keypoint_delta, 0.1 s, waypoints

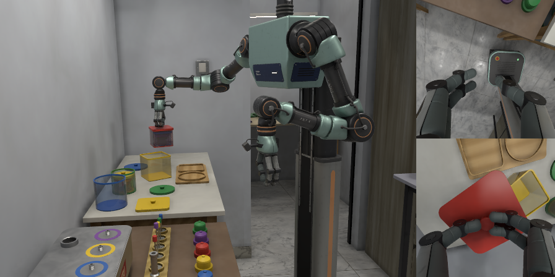R -258 288 1871, -1 100 -2, -15 -2 -99, 10, tips 0 -14 128, 12 14 130, -12 12 129. L 179 351 1112, 0 100 0, -32 0 95, 31, tips 0 24 146, 12 -23 147, -12 -23 147. Base. Camera 1323, -1 19 98, 100 3 0

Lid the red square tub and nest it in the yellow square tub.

R486503506497499489504499509t500514491i500485491m500488493 L501500499500500497498500505t500501501i500500500m500500500 B500500500
